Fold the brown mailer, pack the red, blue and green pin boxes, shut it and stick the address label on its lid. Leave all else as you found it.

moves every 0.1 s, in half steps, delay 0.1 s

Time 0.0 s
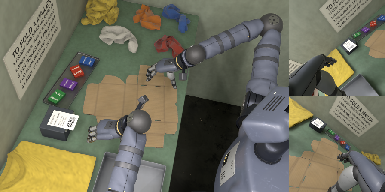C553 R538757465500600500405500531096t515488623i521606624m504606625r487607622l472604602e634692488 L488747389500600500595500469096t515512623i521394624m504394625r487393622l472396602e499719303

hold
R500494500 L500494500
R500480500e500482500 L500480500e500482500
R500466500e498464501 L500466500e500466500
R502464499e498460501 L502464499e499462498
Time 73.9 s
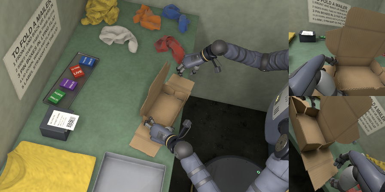C553 R574793511496599514400497492035t515521624i524572626m507572626r490540566l478539560e671778522 L541797437513567574596511473093t516508623i526402626m505398626r490460566l479461560e601777328

R506520531490532490500 Li482509500
R505524529490530490500 Lm512503500
R504528528489530489500
R503528523490530490500 Lm512503500
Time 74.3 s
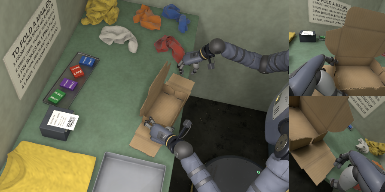C553 R577798517505600504401504516035t515521624i524572626m507572626r490540566l478539560e671779520 L541797437513567573596511473094t516508623i526401626m505397626r490460566l479461560e601777328

R501526514491526492500 Lt500499500m512503500
R501522507495518494500
R498510504498508497500 Lm513502500
Lt500498501
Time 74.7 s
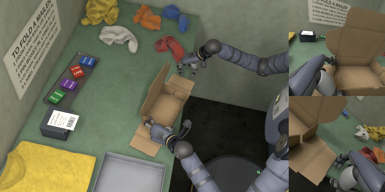C553 R577803520512599496407512534035t515521624i524572626m507572626r490540566l478539560e669781517 L541797437513567573596511473094t515507623i526401626m505397625r490460566l479461560e601777328

hold
hold
Lt501498500m513502501
hold
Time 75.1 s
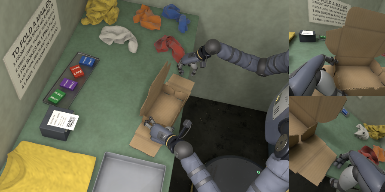C553 R577803520512599495407513534035t515521624i524572626m507572626r490540566l478539560e669781517 L541797437513567573596511473094t515508624i526401626m506397625r490460566l479461560e601777328

R500498500 Lm514501501
Lm514501500
hold
Li482510500m514501500
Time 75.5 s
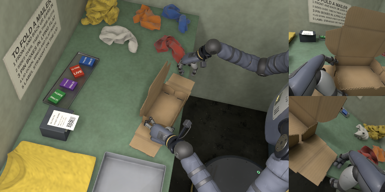C553 R578803520512599496407513534035t515521624i524572626m507572626r490540566l478539560e669781518 L541797437513567573596511474094t516507623i526400626m506397625r490460566l479461560e601777328

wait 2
Lm514500500
hold
Li482511500
Lt500499500
hold
Lm515500500
Lt500498501
hold
Lm515499500
Lt500499500
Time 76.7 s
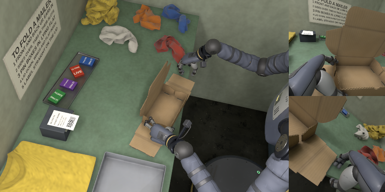C553 R578803520512599495407513534035t515521624i524572626m507572626r490540566l478539560e669781518 L541798437513567573596510474094t516508624i527400626m506396625r490460566l479461560e601777328

hold
R502506499500502500500
R506512495 Li482511501
R508516494500502500500
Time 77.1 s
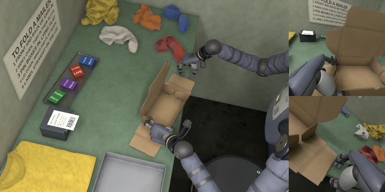C553 R578803520512599495407512535035t515521624i524572626m507572626r490540566l478539560e669781517 L541798437513567573596510474095t516508623i527400626m507396625r490460566l479461560e601777328

R509518493500504500500
R505516491 Li482511500m514499499
R500510490 Lm514498499
R497510490m499501500
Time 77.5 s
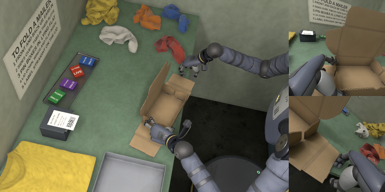C553 R580806518511599496408512537035t515521624i523572625m507572625r490540566l478539560e672783516 L541797437513567573596510474095t516508623i527400626m507395625r490460566l479461560e601777328

R496510488
R496508488497500500500 Lm513500500
R497508490493500501500i502502500 Lm512500500
R498506494484498505500
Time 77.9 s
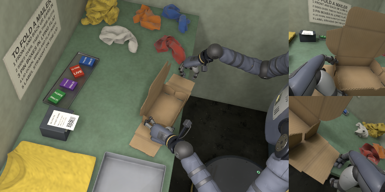C553 R580806517510599495408511538035t515521624i522571625m506572625r490540566l478539560e672783515 L541797437513567573596510474095t515508623i527400626m507394625r490460566l479461560e601777328

R499504496475496510500 Lm512501500
R500500497470498513500i503503501
R499496498468498515500i504504501m501501501
R498492497470498513500 Lm511501501
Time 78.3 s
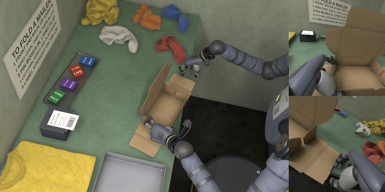C553 R580805518502598478407510536035t515521624i522570625m506572625r490540566l478539560e676783514 L541797437513567573596510474095t515508623i527400626m507395625r490460566l479461560e601777328

R496488495473498514500
R495486494479498512500i503505501m500499500
R493484491485498507500
R493482488i503506501 Lt501499500
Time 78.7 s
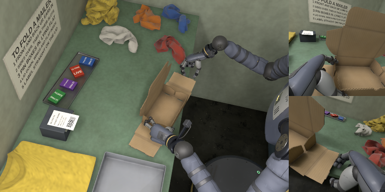C553 R580802517493592462406508535035t515521624i524570625m507573626r490540566l478539560e679784514 L541797437513567573596510474095t515508623i527400626m507395625r490460566l479461560e601777328

R490480485496496501500e488504494 Lm510502501
R488484481497496502500i503506501e487504493
R486490475500496503500
R486496475501494504500i502506501 Lt502498500
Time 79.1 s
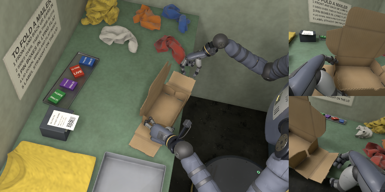C553 R579798515492591460406507533035t515521624i525571625m507572626r490540566l478539560e678784513 L541797437513567573596510474095t515508623i527401626m507395625r490460566l479461560e601777328

R486500475503490508500i501506501 Lm509502500
R492502486503492508500 Li482511501
Ri500503500
Ri500502500 Lm509503501
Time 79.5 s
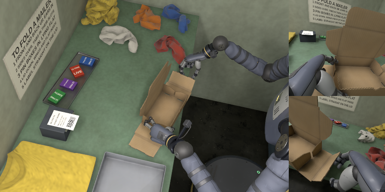C553 R577797512489592462404501529037t515521624i525575626m507572626r490540566l478539560e678785512 L541797437513567574596511474095t515507623i526400626m507394625r490460566l479461560e601777328

Ri500501499 Li482511500
Ri500500499
Li482510500m509503501
R496502498
Ri500500501
Li482511500m508504501
hold
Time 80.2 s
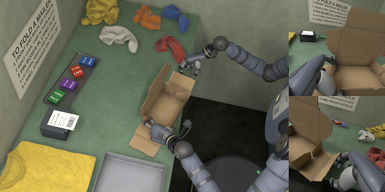C553 R577797512489592462404501529036t515521624i524574625m507572626r490540566l478539560e678785512 L541797437513567574596511474094t515507623i526401626m507395625r490460566l479461560e601777328

R498502497
Ri500499500 Lt502499500
hold
R495502494500492503500
R494502489500484510500 Lt503499500
R492504486502478516500 Lt503499501
